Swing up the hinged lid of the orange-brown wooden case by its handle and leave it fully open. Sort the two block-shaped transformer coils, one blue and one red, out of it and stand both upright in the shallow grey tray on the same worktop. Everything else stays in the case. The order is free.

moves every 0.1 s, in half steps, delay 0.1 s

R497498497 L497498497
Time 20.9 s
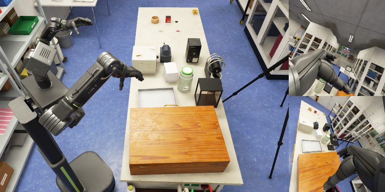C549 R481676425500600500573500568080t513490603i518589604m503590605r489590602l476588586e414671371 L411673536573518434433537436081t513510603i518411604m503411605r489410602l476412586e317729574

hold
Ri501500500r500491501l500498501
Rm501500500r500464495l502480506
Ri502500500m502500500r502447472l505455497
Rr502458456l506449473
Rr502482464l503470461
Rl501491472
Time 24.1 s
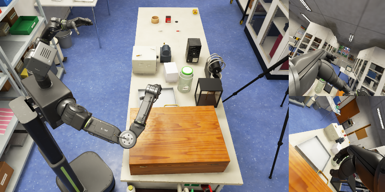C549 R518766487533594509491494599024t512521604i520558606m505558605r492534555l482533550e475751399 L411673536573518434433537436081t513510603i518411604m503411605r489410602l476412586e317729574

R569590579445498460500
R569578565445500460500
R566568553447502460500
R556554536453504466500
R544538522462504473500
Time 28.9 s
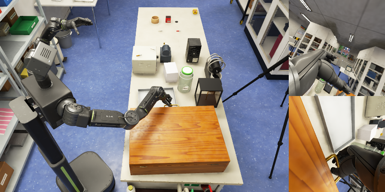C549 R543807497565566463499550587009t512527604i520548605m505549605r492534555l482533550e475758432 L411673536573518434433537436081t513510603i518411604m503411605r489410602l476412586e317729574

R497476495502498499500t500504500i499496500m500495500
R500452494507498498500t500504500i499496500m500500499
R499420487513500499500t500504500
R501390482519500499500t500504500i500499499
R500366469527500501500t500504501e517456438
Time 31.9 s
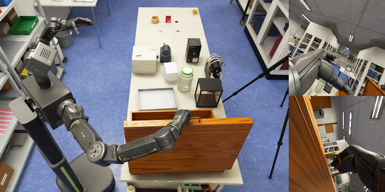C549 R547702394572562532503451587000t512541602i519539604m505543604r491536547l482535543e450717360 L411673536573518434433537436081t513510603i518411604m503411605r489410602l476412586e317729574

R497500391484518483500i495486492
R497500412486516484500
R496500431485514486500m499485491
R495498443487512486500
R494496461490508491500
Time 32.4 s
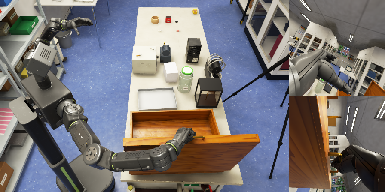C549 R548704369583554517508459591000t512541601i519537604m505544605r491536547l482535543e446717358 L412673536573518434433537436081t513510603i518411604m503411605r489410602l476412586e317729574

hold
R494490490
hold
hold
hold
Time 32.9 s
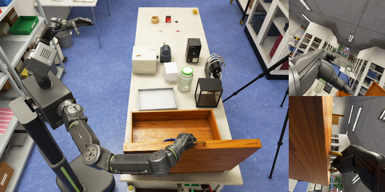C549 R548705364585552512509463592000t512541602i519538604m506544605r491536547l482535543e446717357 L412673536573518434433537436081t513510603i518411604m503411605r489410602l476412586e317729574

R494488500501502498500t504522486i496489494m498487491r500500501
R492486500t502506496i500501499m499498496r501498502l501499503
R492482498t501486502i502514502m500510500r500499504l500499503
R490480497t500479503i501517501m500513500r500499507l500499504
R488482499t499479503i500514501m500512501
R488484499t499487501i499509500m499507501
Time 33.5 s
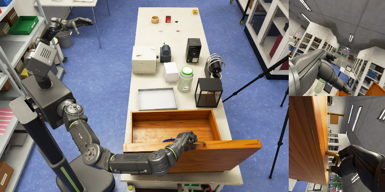C549 R548702364585551511510463592015t513526604i521552605m506555605r491534553l482533547e446717357 L412673536573518434433537436081t513510603i518411604m503411605r489410602l476412586e317729574

R485470496t500496500m500502500l500500501e499482502
R479454492t500501500r500500501l500500501
R476442489m500499500l500500501
R474440491l501500501
R479456494
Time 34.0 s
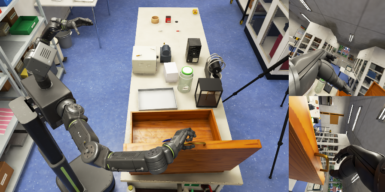C549 R545695363585551511510463592026t513520604i520558605m505559605r491534555l481533549e445713358 L412673536573518434433537436081t513510603i518411604m503411605r489410602l476412586e317729574

hold
Rl500500501
hold
hold
hold
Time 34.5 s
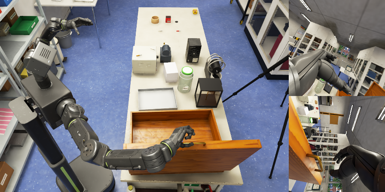C549 R543691362585551511510463592026t513520604i520558605m505558605r492534556l482533550e445711358 L412673536573518434433537436081t513510603i518411604m503411605r489410602l476412586e317729574

hold
R494496500
R492496500
R492496500
hold
hold
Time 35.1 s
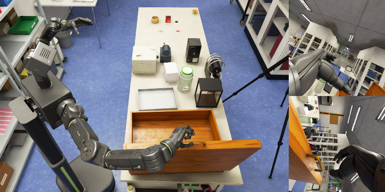C549 R543691362585551511510463592026t513520604i520558605m505558605r492534556l482533550e445711358 L411673536573518434433537436081t513510603i518411604m503411605r489410602l476412586e317729574

hold
R499476512502512494500t500496500i500505500m500505500
R503450528505524489500t500490500i500510500m500510500
R503414549513534477500t500485500i500515500m500515500e454486479
R498388566522538467500t500483500i500517500m500517500
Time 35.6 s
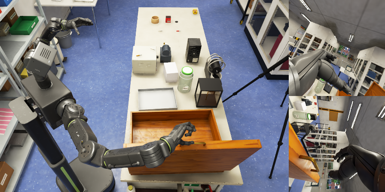C549 R544687364587548505516461591039t512514605i520566605m505566605r492534556l482533550e443711357 L412673536573518434433537436081t513510603i518411604m503411605r489410602l476412586e317729574

R489366576527534454500t500482500i500517500m500517500
R482354582531526448500t500484499i500515499m500516500
R474346578528516443500e481466503
R472344573526508443500e495462511
R469340566522502444500
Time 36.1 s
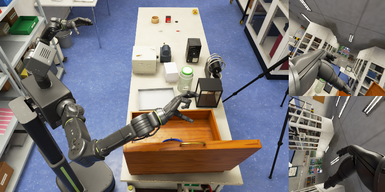C549 R543662377597524493520442579080t512491604i520589604m505589606r492534556l482533550e435704355 L411673536573518434433537436081t513510603i518411604m503411605r489410602l476412586e318729574

R468338562519498445500
R471334554521496448500
R470334548522496450500
R469344537524492451500
R463354527528490452500
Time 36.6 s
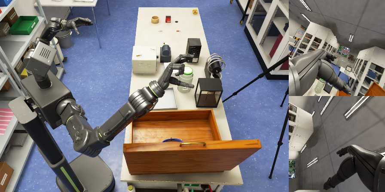C549 R537624391599486494494427568080t512490603i520589604m505590605r492534556l482533550e441696361 L411673536573518434433537436081t513510603i518411604m503411605r489410602l476412586e317729574

R455370513530488452500
R440384498531486455500
R428396484532486453500
R407404462532488451500
R390412439531492448500
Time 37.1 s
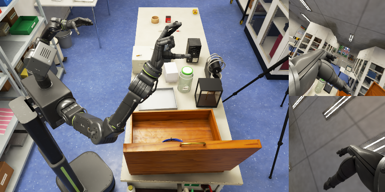C549 R528599394591460497467422553080t512490603i520589604m505590605r492534556l482533550e455695373 L412673536573518434433537436081t513510603i518411604m503411605r489410602l476412586e317729574

R377424412529498446500
R373436395527504447500
R378450379524514451500
R382458372521522454500
R382466370517532455500
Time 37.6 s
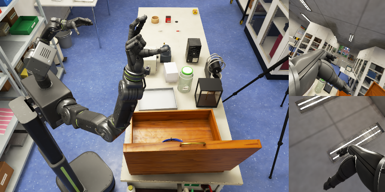C549 R505583378572432488440430538080t512490603i520589604m505590605r492534556l482533550e462698380 L411673536573518434433537436081t513510603i518411604m503411605r489410602l476412586e317729574

R382472370514538458500
R379482373507544460500
R374492376502548463500
R373514380496550468500
R374536384491550473500
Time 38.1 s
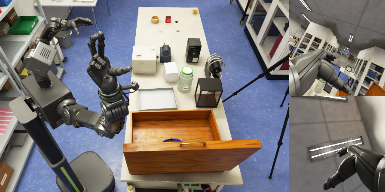C549 R478577349541415466434447553080t512490603i520589604m505590605r492534556l482533550e459692380 L411673536573518434433537436081t513510603i518411604m503411605r489410602l476412586e317729574

R386572394484546481500
R403604407478538490500
R429636435473528501500
R452656462470518510500
R473666499470510519500
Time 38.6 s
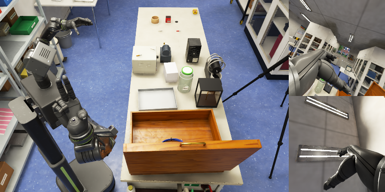C549 R457595330523408469447461576080t512490603i520589604m505590605r492534556l482533550e454701369 L411673536573518434433537436081t513510603i518411604m503411605r489410602l476412586e317729574

R488668528470506527500
R499662558468502535500
R505654578469500539500
R511646594469498543500
R515640604470496548500
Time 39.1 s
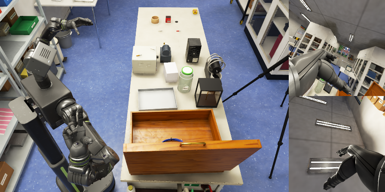C549 R457629338541410486458468585080t512490603i520589604m505590605r492534556l482533550e453733361 L412673536573518434433537436081t513510603i518411604m503411605r489410602l476412586e317729574

R521632612472494550500
R524628617471494552500
R527624620473494555500
R531622621473496555500e440588508
R536620620474496557500e434578505
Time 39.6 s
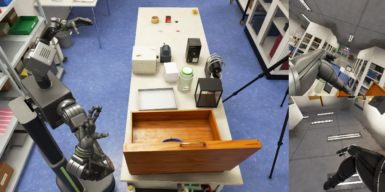C549 R462656361570429502467471590080t512490603i520589604m505590605r492534556l482533550e445759363 L411673536573518434433537436081t513510603i518411604m503411605r489410602l476412586e317729574

R539620616473496559500e431566502
R542622611473496561500e429554501
R546626606473498561500e430544499
R550630599474500563500e428536497
R552634591474500563500e429528495
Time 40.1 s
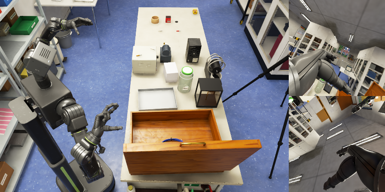C549 R472683384592463512478476595080t512490603i520589604m505590605r492534556l482533550e431773364 L411673536573518434433537436081t513510603i518411604m503411605r489410602l476412586e318729574

R554640581476502564500e429518493
R553646573476502564500
R551650562479506563500e427504486
R547654554479506563500e414486474
R541660547479508561500e416480473
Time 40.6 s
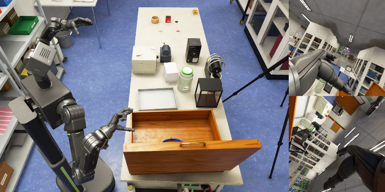C549 R484713399599507512489485598080t512490603i520589604m505590605r492534556l482533550e417778363 L411673536573518434433537436081t513510603i518411604m503411605r489410602l476412586e318729574

R535664539480510559500e430478477
R527668530481512555500e444486487
R520670524483512553500e456492494
R514672518484514552500e466504503
R506672514484514552500e474506505
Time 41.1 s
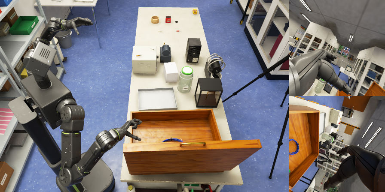C549 R491748406589545501501497600080t512490603i520589604m505590605r492534556l482533550e404775360 L411673536573518434433537436081t513510603i518411604m503411605r489410602l476412586e317729574

R499674510482516549500
R495674505483516547500
R491672502481516545500
R488668499482516543500
R488652497482516536500
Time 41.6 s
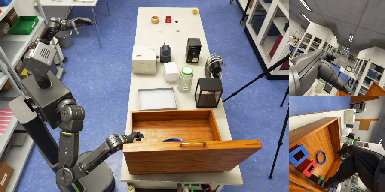C549 R491784407569570484511511599080t512490603i520589604m505590605r492534556l482533550e399777361 L411673536573518434433537436081t513510603i518411604m503411605r489410602l476412586e317729574

R489632495483514533500
R491606495487512525500e513502499
R493582496488508520500e515502500
R495552496492506512500e511500499
R497526497e506502502
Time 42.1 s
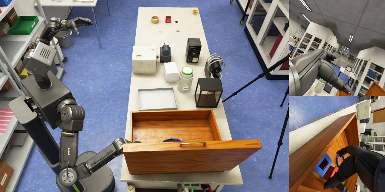C549 R489809406552580470516525596080t512490603i520589604m505590605r492534556l482533550e400778362 L411673536573518434433537436081t513510603i518411604m503411605r489410602l476412586e318729574

hold
hold
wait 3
R501500498
R502500499
hold
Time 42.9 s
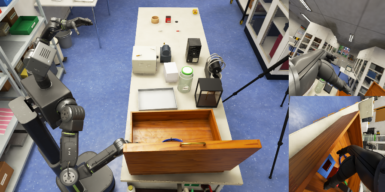C549 R488811406550581469517526595080t512490603i520589604m505590605r492534556l482533550e401778362 L411673536573518434433537436081t513510603i518411604m503411605r489410602l476412586e317729574

hold
R500500500
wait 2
R499502498
R503520497
R507540496
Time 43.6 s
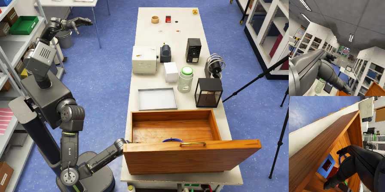C549 R489811406551581469517526595080t512490603i520589604m505590605r492534556l482533550e401778363 L411673536573518434433537436081t513510603i518411604m503411605r489410602l476412586e318729574

R514554495
R518558495
R518554495
R516546496
R509530496
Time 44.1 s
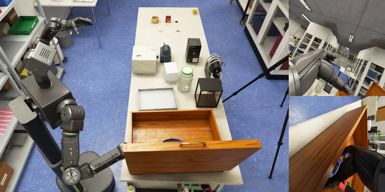C549 R492821405550581469517526595080t512490603i520589604m505590605r492534556l482533550e402781364 L411673536573518434433537436081t513510603i518411604m503411605r489410602l476412586e318729574

hold
hold
R498500499
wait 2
R498498499499500502500t500510501i500495501m500494500
R498498499501500502500t500516501i500489501m500489500
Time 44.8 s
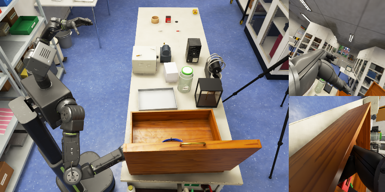C549 R494825405551581469517526595080t512490603i520589604m505590605r492534556l482533550e403781365 L411673536573518434433537436081t513510603i518411604m503411605r489410602l476412586e317729574

Rt500515501i500487501m500489500
R499500498501500498500t500498500i500496500m500493500
R498498499500500500500t500514501i499493502r500500499l500500499
Rt501531498i499486502m500488500r500500497l500500498
Rt503545494i499481502m500483499l501500498
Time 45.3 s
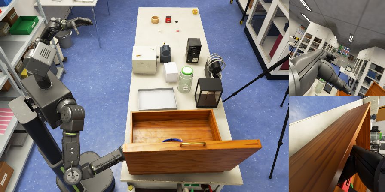C549 R493825405550581469517526595071t513498604i520582606m505582605r492534555l482533550e403781365 L411673536573518434433537436081t513510603i518411604m503411605r489410602l476412586e318729574

Rt502541494i499480501m500481498l501500498
Rt502539493i499477500m500479497r500500498l501501498
R501502498r500500498
Rr500500498l500500498
hold
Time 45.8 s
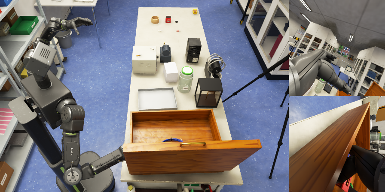C549 R493825405550581470516525595068t513502604i520583605m505582605r492534551l482534546e403781365 L411673536573518434433537436081t513510603i518411604m503411605r489410602l476412586e318729574

R501492502i499477501m499479498r500500498l500500498
R504478509498500499500
R512468532499500498500
R524468563r500501498l500501498e548520522
R538470596501498498500e574532539
R550472620501496498500e599536554
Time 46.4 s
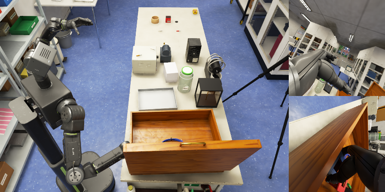C549 R495822409550581469517526595067t513503604i520583605m505583605r492534549l482534544e407782366 L411673536573518434433537436081t513510603i518411604m503411605r489410602l476412586e318729574

R559470632500494500500
R562466635500494500500t500538494i499476501m500478498r500501499e630506554
R565458632500494500500e644476544
R564448630502492499500e647454538
R563440625502490499500e645440544
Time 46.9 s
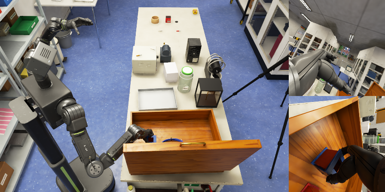C549 R507816436551581470514527595068t513503604i520583605m506583605r492536547l482535543e431786377 L412673537573518434433537436081t513510603i518411604m503411605r489410602l476412586e318729574

R560432620502488499500e636436556
R557422615502486499500e626428562
R554412612502484501500e612426568
R546406610502480501500e600424573
R533404613502474501500t503538494e589422576
